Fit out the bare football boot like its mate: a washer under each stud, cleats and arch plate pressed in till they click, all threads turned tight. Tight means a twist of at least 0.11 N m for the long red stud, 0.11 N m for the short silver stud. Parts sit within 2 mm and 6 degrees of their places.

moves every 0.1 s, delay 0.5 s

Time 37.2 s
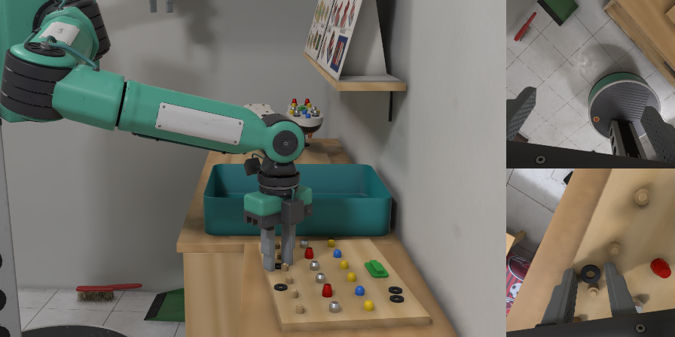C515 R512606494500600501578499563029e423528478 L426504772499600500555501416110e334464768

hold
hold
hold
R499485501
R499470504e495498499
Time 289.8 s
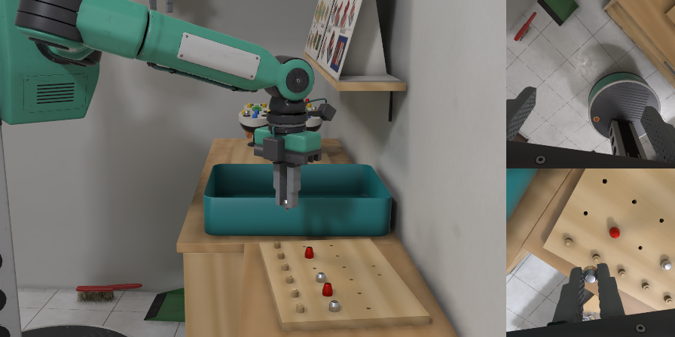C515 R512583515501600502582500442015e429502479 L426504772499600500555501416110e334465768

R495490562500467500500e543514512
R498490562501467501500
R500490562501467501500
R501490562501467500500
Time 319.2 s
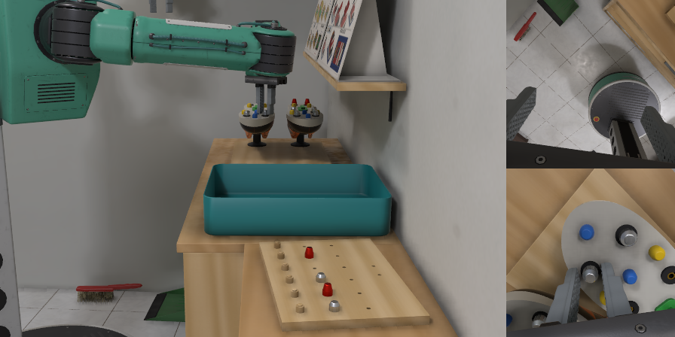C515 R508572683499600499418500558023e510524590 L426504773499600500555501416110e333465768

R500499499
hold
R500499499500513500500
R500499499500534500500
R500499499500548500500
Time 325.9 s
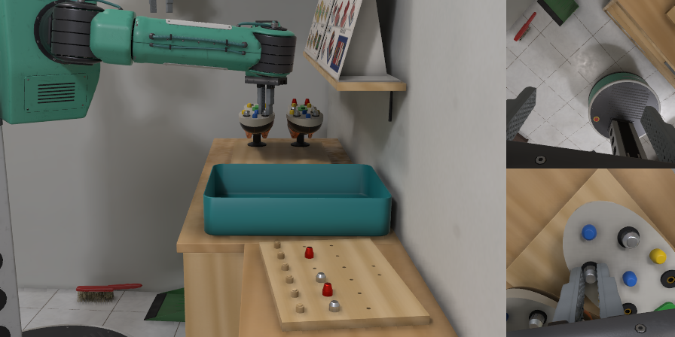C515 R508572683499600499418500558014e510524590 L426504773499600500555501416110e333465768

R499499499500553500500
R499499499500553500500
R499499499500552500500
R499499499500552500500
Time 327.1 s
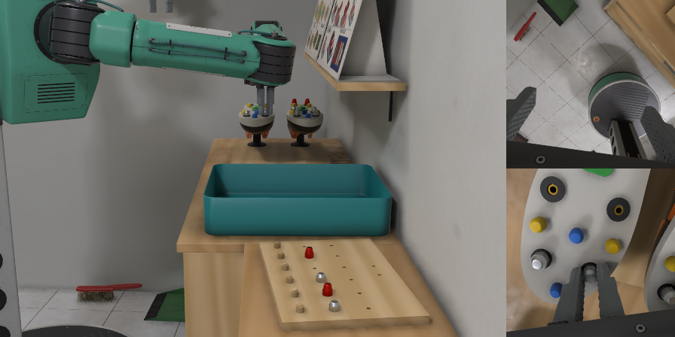C515 R508572683499600500596501527014e509529589 L426504772499600500555501416110e333465768

R500499500500549500500
R500499500501531500500
hold
hold
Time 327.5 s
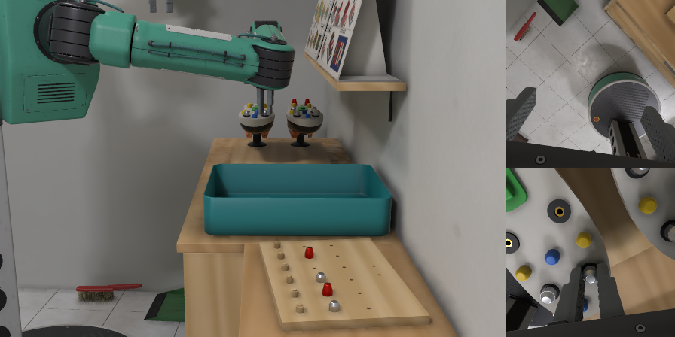C515 R508572683499600500586501448014e508531590 L426504772499600500555501416110e333465768

hold
R500499499500500500500
hold
hold
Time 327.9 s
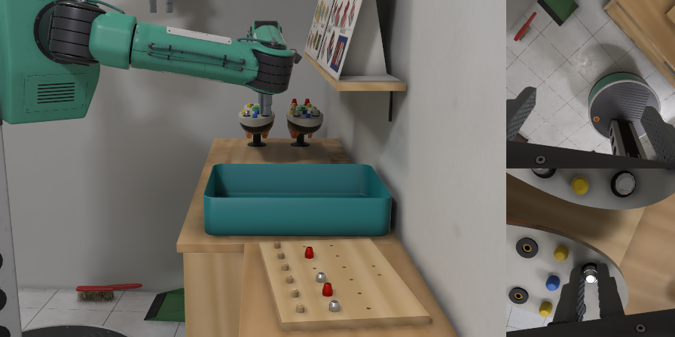C515 R508572683499600500544500410014e508532590 L426504772499600500555501416110e333465768

hold
R499499499500500500500
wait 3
R499499499500500500510
R500499499500500500509
hold
hold
R499499499501494500500
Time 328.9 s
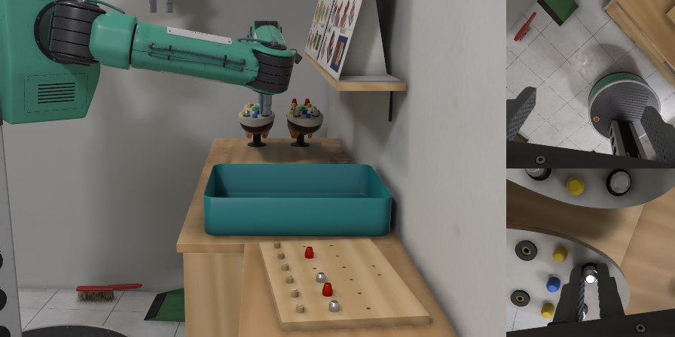C515 R508572683499600500543500410014e508532590 L426504773499600500555501416110e333465768

R500499499501475500500
R501499499501456500500
R500499499500448500500
R500499499500447499500
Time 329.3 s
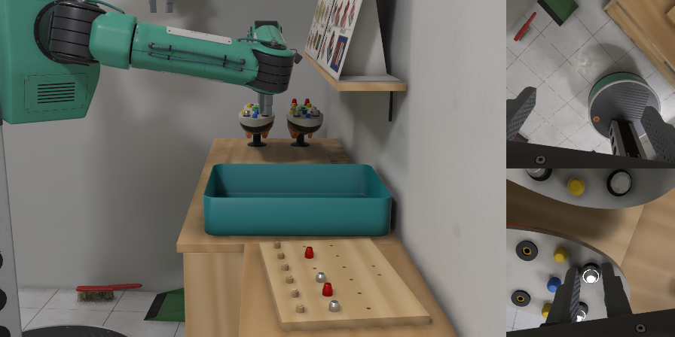C515 R508572683499600500543500410023e508532590 L426504773499600500555501416110e333465768

R500499499501447500500
R499499498501447500500
R499499498500447500500
R499499499500447500500
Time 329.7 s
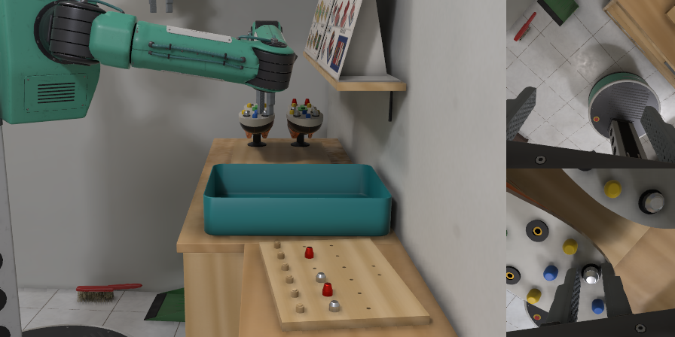C515 R508572683499600500585501447023e509531590 L426504773499600500555501416110e333465768

R500499499500447500500
R500499499500447500500
R500499499500447500500
R499499499500447501500
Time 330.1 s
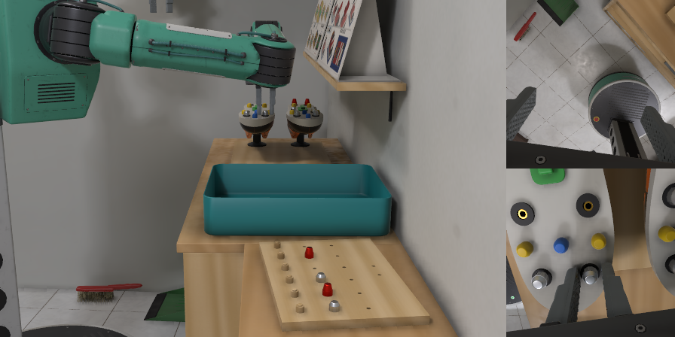C515 R508572683499600500597501526023e509528589 L426504772499600500555501416110e333465768

R499499498500447501500
R500499499501448500500
R500499499501447500500
R499499499500447500500
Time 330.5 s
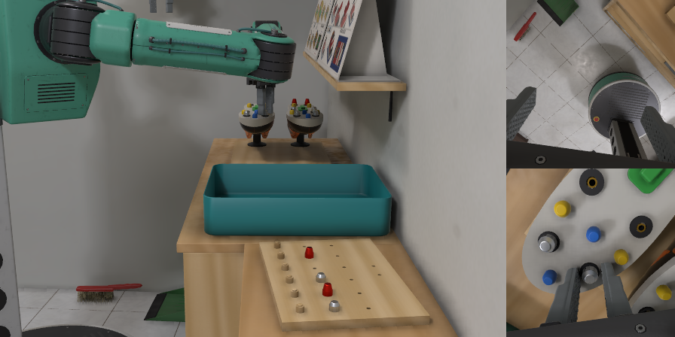C515 R508572683499600500556501583023e509527590 L426504773499600500555501416110e333465768

R500499498500447500500
R500499499500452500500
R499499499500472500500
hold
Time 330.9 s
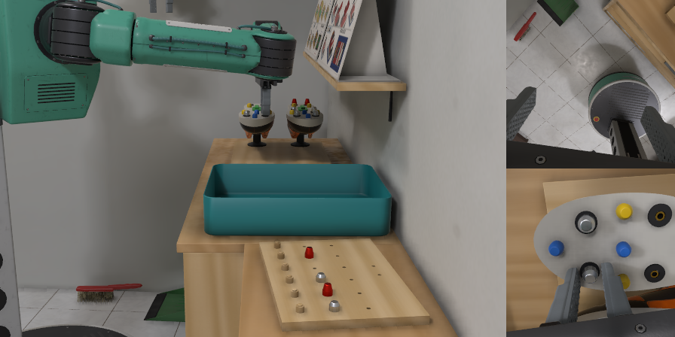C515 R508572683499600500468500595023e509525590 L426504773499600500555501416110e333465768

hold
R500499498500500500477
hold
hold
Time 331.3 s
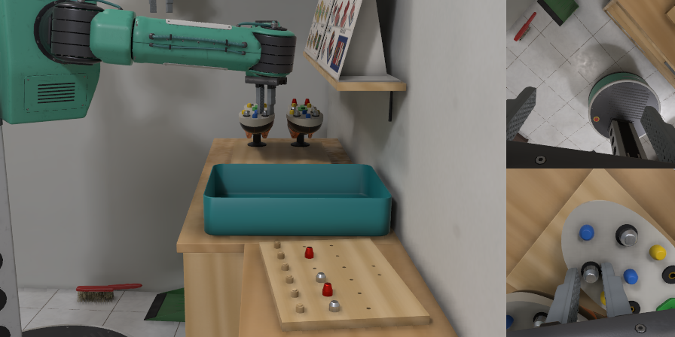C515 R508572683499600499417500556023e510524590 L426504773499600500555501416110e333465768

hold
hold
R500499499500514500500
R500499499500535500500
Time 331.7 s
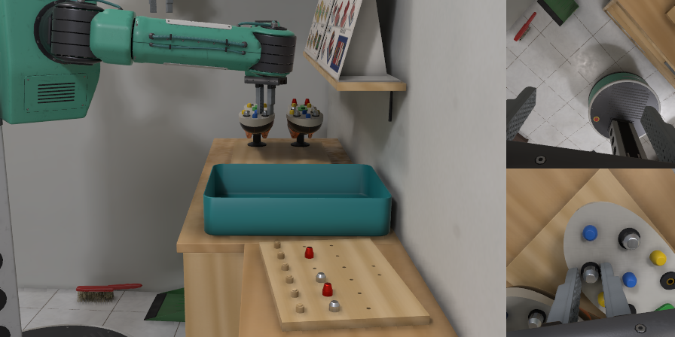C515 R508572683499600499417500555015e510524590 L426504773499600500555501416110e333465768

R500499499500547499500
R500500499500550499500
R500500499500551499500
R500499499500551500500
R500499499500551500500
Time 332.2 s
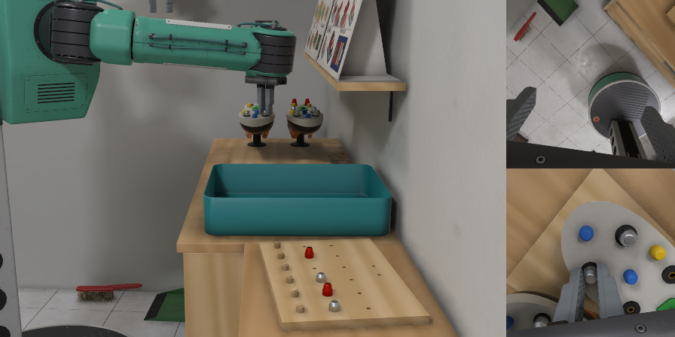C515 R508572683499600499434500575014e510524590 L426504773499600500555501416110e333465768

R500500499500552500500
R500500499500551500500
R500499499499551500500
R500499499499551500500
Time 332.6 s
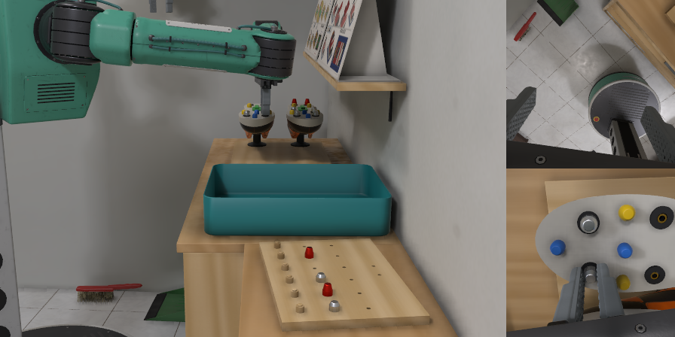C515 R508572683499600500505500600014e509526589 L426504772499600500555501416110e333465768

R500500499500551500500
R500500499500547500500
R500499499500539500500
R500499499500530500500
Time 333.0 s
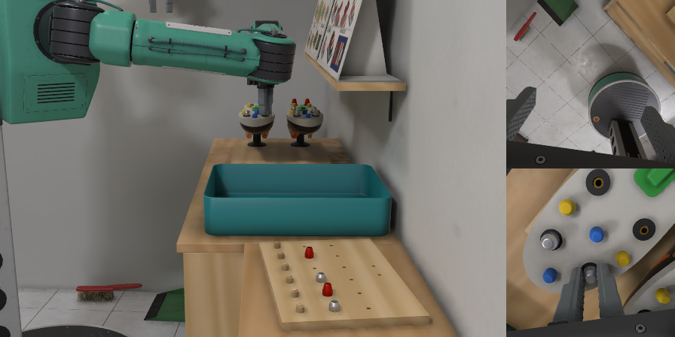C515 R508572683499600500574501567014e509528589 L426504772499600500555501416110e333465768

R500499499500522500500
R500499499500518500500
R500499499500517500500
R500499499500517500500
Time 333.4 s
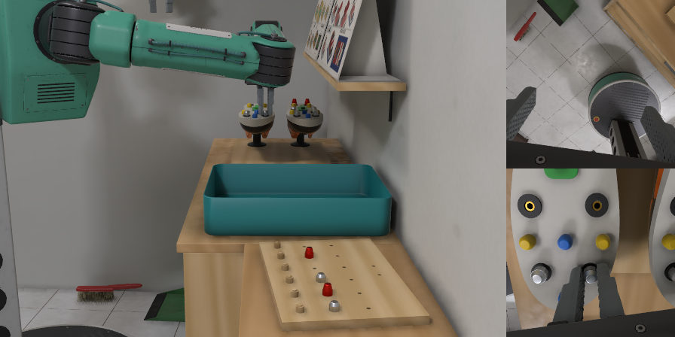C515 R508572683499600501600501503014e509529589 L426504773499600500555501416110e333465768

R500499499500499500500
hold
hold
hold
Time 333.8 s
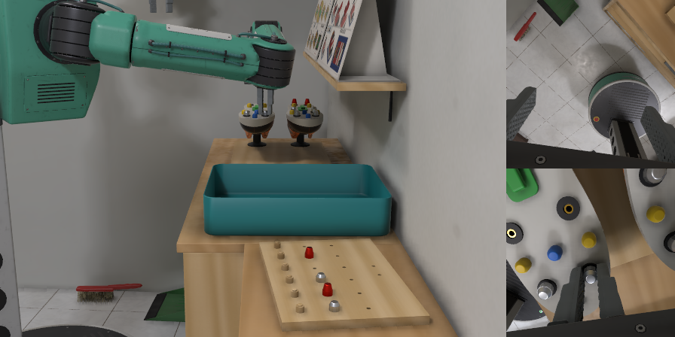C515 R508572683499600501596501473014e509530589 L426504773499600500555501416110e333465768

hold
R500499499500507500500
R500499499500514500500
R500499499500517500500
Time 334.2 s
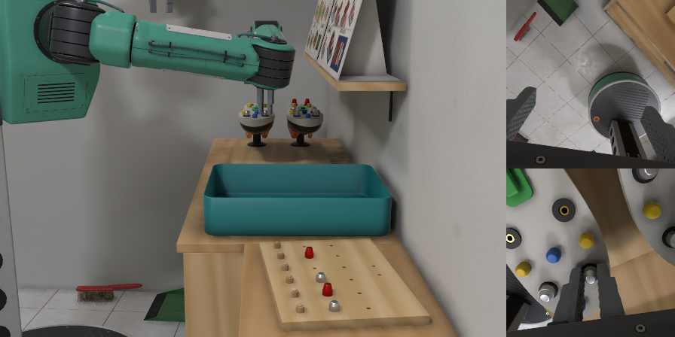C515 R508572683499600500596501473015e509530590 L426504773499600500555501416110e333465768

R500499498500516500500
R499499498500511500500
hold
hold
hold
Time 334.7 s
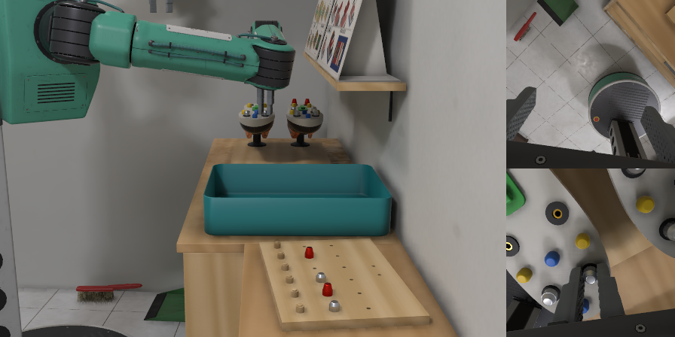C515 R508572683499600500591501458015e509530590 L426504773499600500555501416110e333465768

hold
R500499499500504500500
R500499499500507500500
hold
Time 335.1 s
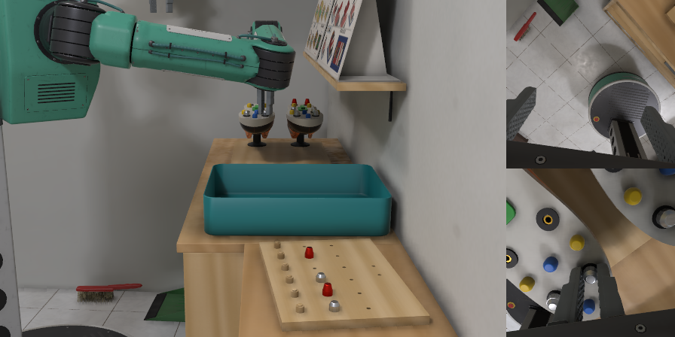C515 R508572683499600500586501449015e509531590 L426504773499600500555501416110e333465768

R499499498500502500500
hold
hold
hold
hold
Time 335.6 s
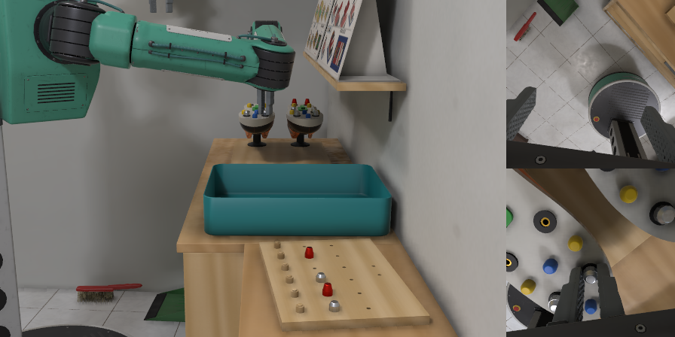C515 R508572683499600500583501445015e509531590 L426504772499600500555501416110e333465768

R499499499500501500510
R499499499500501500508
hold
hold
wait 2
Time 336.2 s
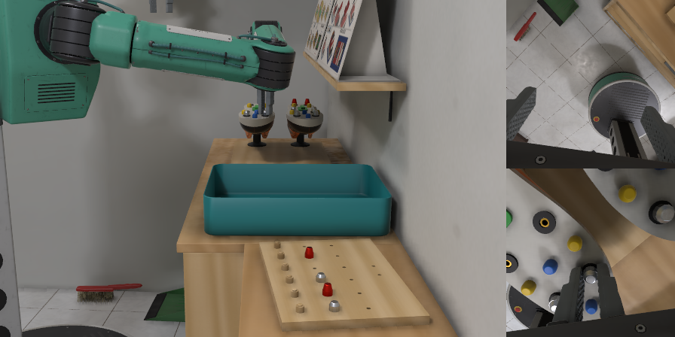C515 R508572683499600500583501444017e509531590 L426504773499600500555501416110e333465768

R500485498
R500472494
R499469478
R498476459e505483462
R498487443501501500500e503484445
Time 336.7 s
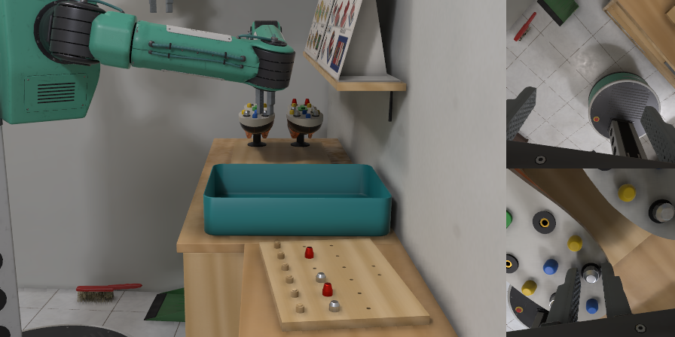C515 R508572683499600500582501443023e509531590 L426504773499600500555501416110e333465768

R497497435e498494436
R496504433e493500436
R496507433
R497507433499501500500
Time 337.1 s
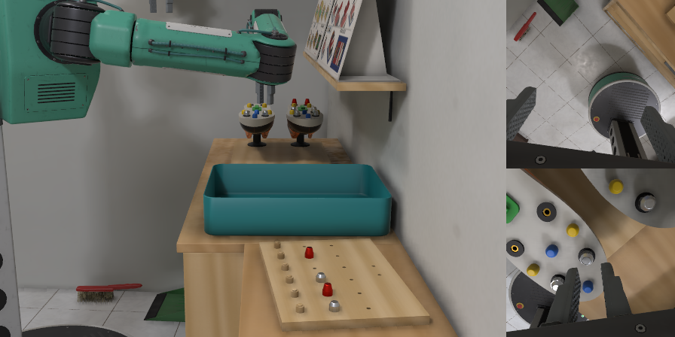C515 R508562676499600500582501443023e510524581 L426504773499600500555500416110e333465768

R497507433
R496508433500501501500
R496507433
R496507434
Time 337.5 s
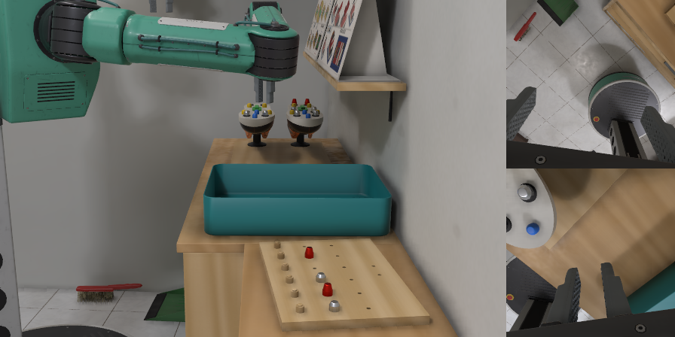C515 R507560652500600501582501443023e509522559 L426504772499600500555501416110e333464768

R496507434499501500500
R497507434
R497507435
R496507435
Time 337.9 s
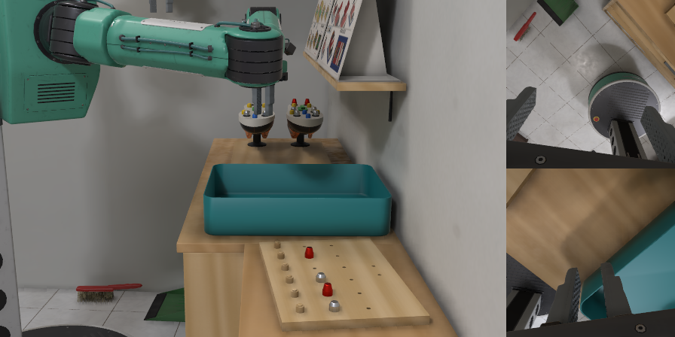C515 R506565619500600502581501441023e494521522 L426504772499600500555501416110e333465768

R496506434500501500500
R496506434
R497507434e445480477
R498507435499501499500e448484482
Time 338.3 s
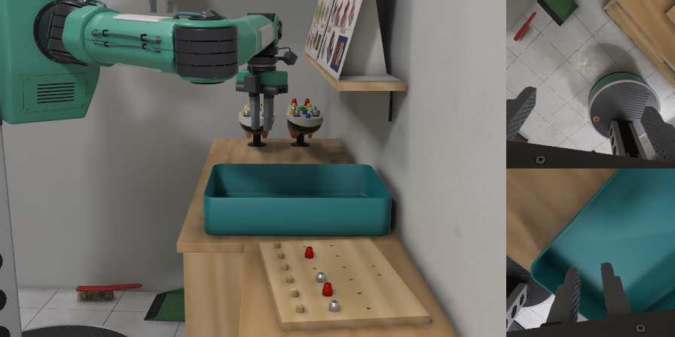C515 R505568593500600501580501440023e479517503 L426504772499600500555501416110e333465768

R500507435e454487487
R503508435
R506510435500501500500
R509512436e482495498
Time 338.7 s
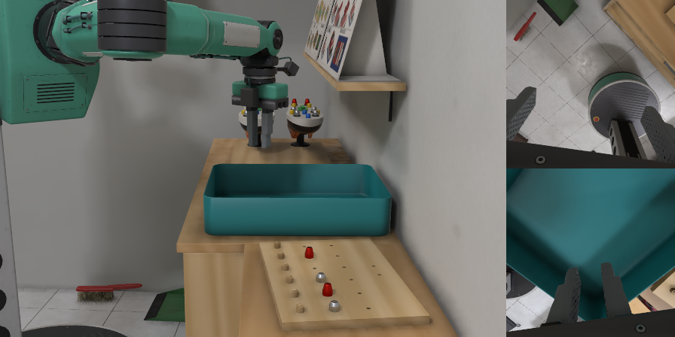C515 R504572561500600502580501440023e446504484 L426504772499600500555501416110e333465768

R514513437e489500498
R520514440499501500500e503504500
R525515443e512506501
R530517446e522508503
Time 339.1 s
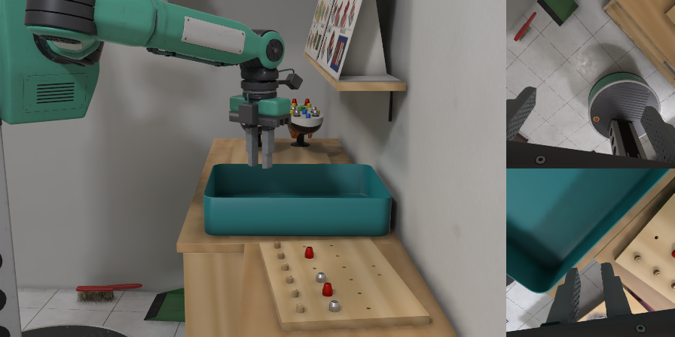C515 R505576532500600502579501439023e428498479 L426504772499600500555501416110e334465768

R532520449e527513504
R529523457499501499500
R523525467
R513524482
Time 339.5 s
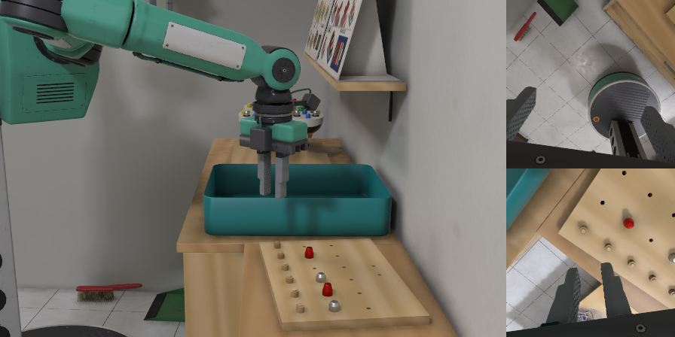C515 R511581507500600502578501438023e426499479 L426504772499600500555501416110e334465768

R505520495
R501511501
hold
hold
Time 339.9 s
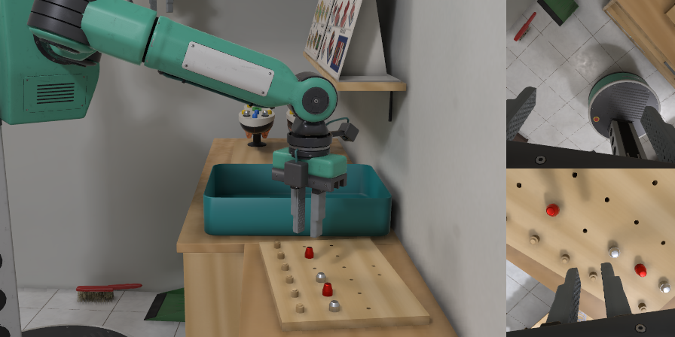C515 R526592483500600502577501437023e439505481 L426504772499600500555501416110e334465768

R499499501
hold
R499499501
R499499502
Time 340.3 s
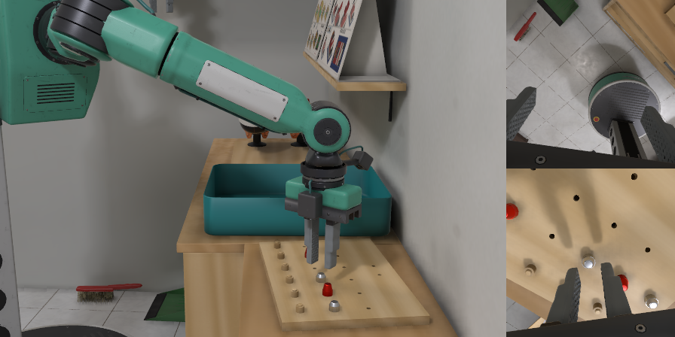C515 R529600480501600502577500437023e443506482 L426504772499600500555501416110e334465768

R498498503
hold
hold
R499500501
R499505501
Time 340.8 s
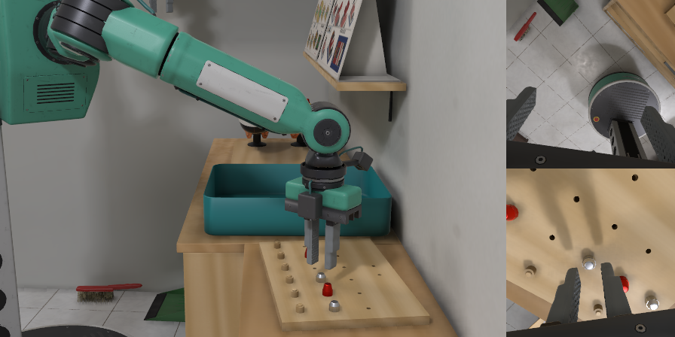C515 R529600480501600501577500437023e443506482 L426504772499600500555501416110e334465768

R499510500
R499513500
R499514500
R499508500
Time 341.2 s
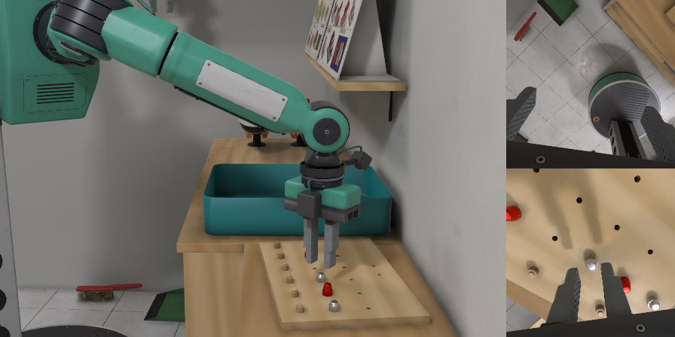C515 R528600481501600501577500437023e443506482 L426504772499600500555501416110e334465768

hold
hold
hold
hold
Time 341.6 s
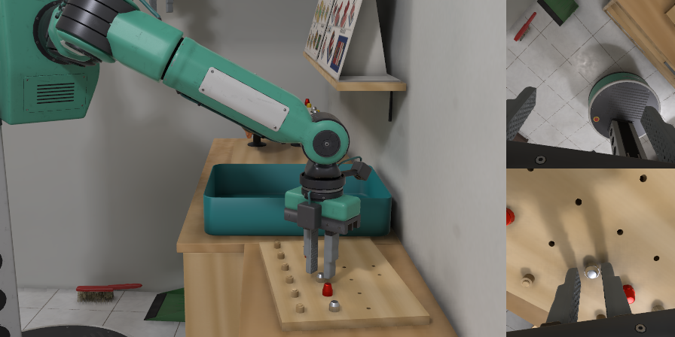C515 R529606481501600501577500437023e445507483 L426504772499600500555501416110e334465768

hold
hold
R499498500
hold
hold
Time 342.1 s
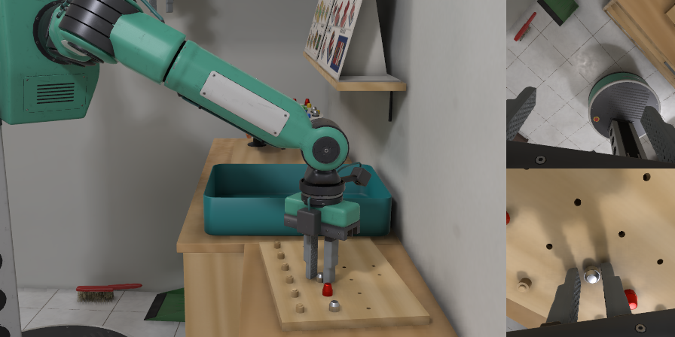C515 R529606481501600501577500437023e446507483 L426504772499600500555501416110e334465768

hold
R499499500500500500477
hold
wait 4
R499497500
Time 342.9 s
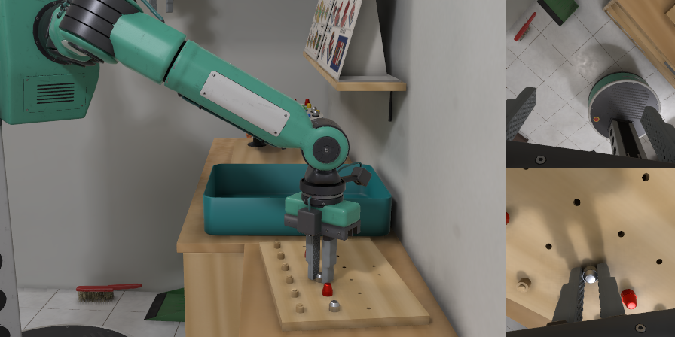C515 R529606481501600501577500437015e446507483 L426504772499600500555501416110e334465768

R499495500
R499493500
R499492500
R498491500
R498491500
R499494500
hold
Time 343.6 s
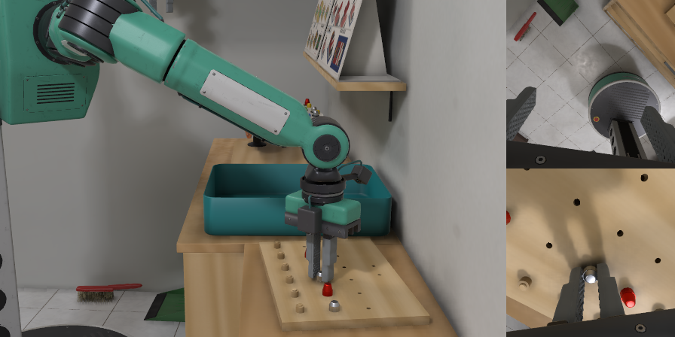C515 R529605481501600501577500437015e445507483 L426504772499600500555501416110e334465768

hold
R499485501e495501498
R498470504500499500500e489500496
R494465518500492500500
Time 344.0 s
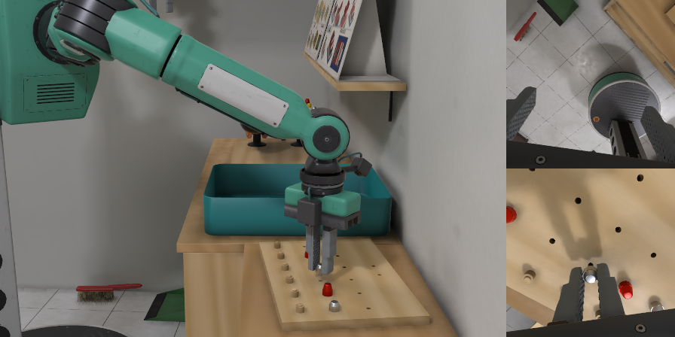C515 R528602481501600501577500437015e444506483 L426504772499600500555501416110e334465768

R490467535500483500500
R488474550500477501500
R486481559501473501500
R484487562501471501500e497501499
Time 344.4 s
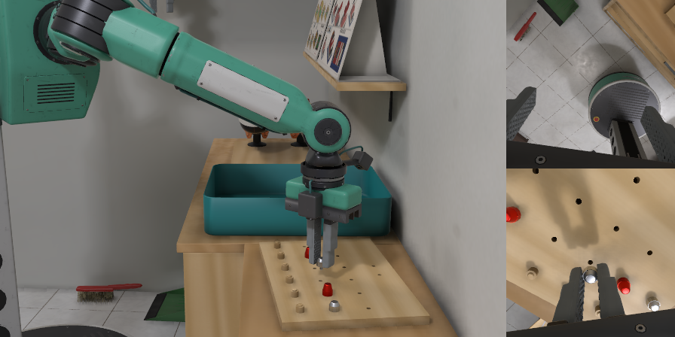C515 R529596481501600501578500437015e441506482 L426504772499600500555501416110e334465768

R484490563501471500500e502504500
R484490564501472500500e509504502
R484491564501472501500e514504503
R484491564500471501500e520507505
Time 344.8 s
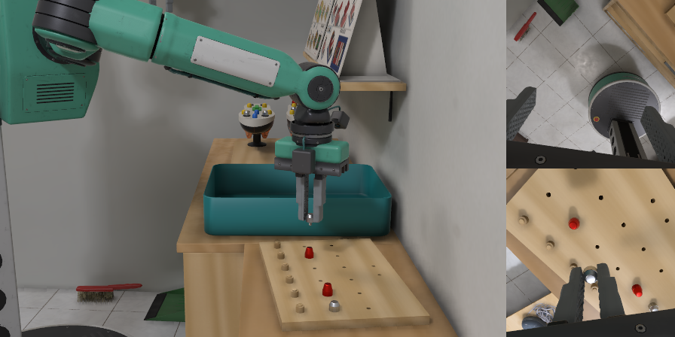C515 R524585498500600501592500461015e437503481 L426504772499600500555501416110e334465768

R484491564500471500500
R484491563501472500500
R484491564501472501500
R486491564501472501500
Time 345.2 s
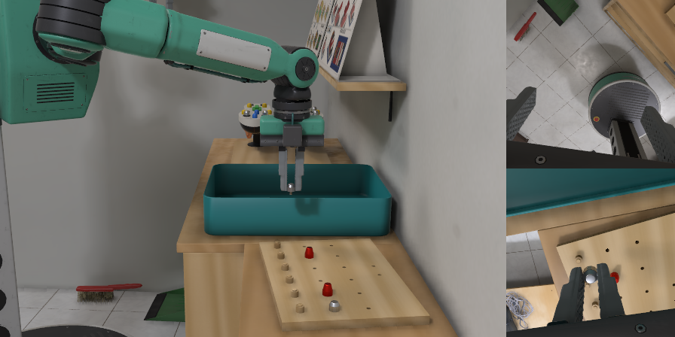C515 R517580526500600501600500504015e437504481 L426504772499600500555501416110e334465768

R487491563501471500500
R488491564500471500500
R488491564500472500500
R489491564501472500500
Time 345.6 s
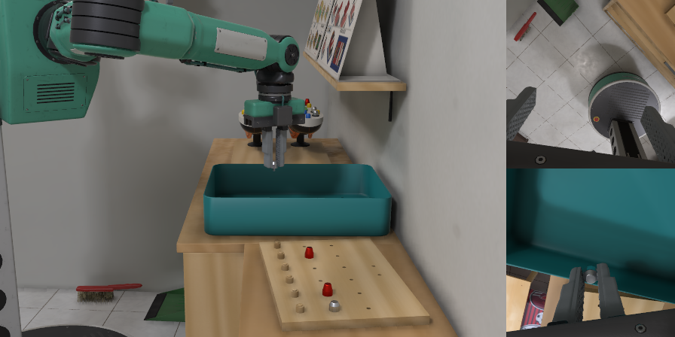C515 R509576558499600501586500552015e452508485 L426504772499600500555501416110e334465768

R490491564501472500500e551515549
R491491564500471500500e550512556
R493490564500471500500
R494490564501472500500
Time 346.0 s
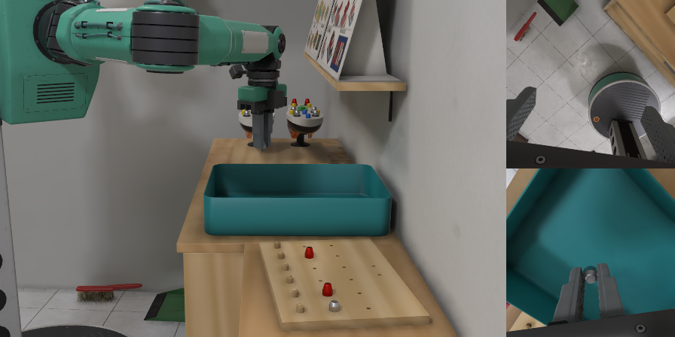C515 R505573583499600500559501580015e467513494 L426504772499600500555501416110e334465768

R494491564501472500500
R494491564501472500500
R495491564501472500500
R496491564501471499500e517498569
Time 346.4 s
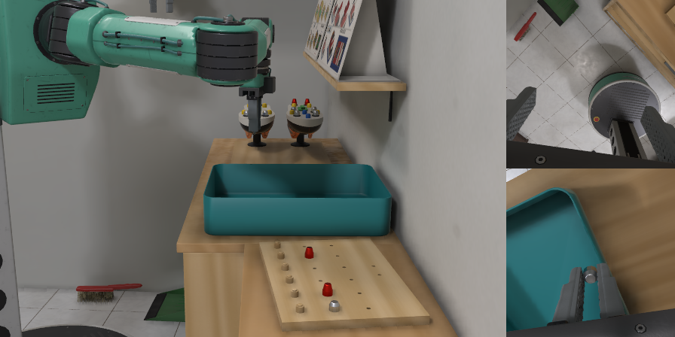C515 R500569615498600499513501599015e494521522 L426504772499600500555501416110e333465768

R496491563501472499500e512494566
R496491563501472500500
R496491563501472500500
R496491563501472499500
